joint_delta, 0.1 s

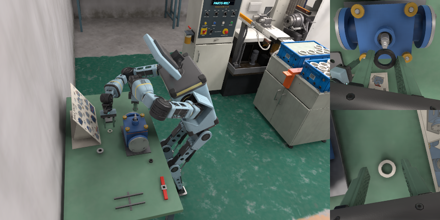R joints 98 23 -85 78 -90 66 -37, 561 -32 54, 0 40 -92, 100 -1 0, 51. L joints 145 29 -99 114 117 -85 66, 394 88 296, 1 -1 -100, 27 96 0, 33. Torso joints 427. Base. Camera 651 1382 1357, -26 -73 -63, -96 28 8

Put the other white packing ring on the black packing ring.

R496498499496498496497500 L495500497504493505503468 B500500500
